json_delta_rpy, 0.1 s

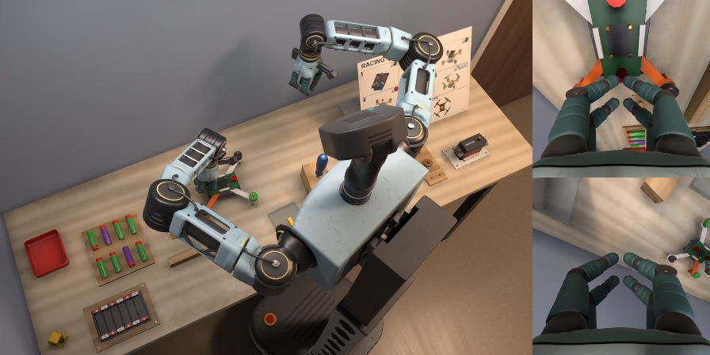R 422 -280 270, 0 0 -100, -11 99 0, 5, tips 19 -11 131, 19 10 131, -19 10 131, -19 -11 131. L 483 90 69, 9 15 -98, -86 51 0, 4, tips 18 10 131, 19 -10 131, -19 -10 131, -19 11 131. Base. Camera -140 521 1477, 31 -36 -88, -72 -69 3

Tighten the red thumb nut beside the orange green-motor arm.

{"right": {"position": {"x": -0.4, "y": -0.2, "z": 0.1}}, "left": {"position": {"x": -0.5, "y": 0.0, "z": -2.8}, "grip": 0.03}}
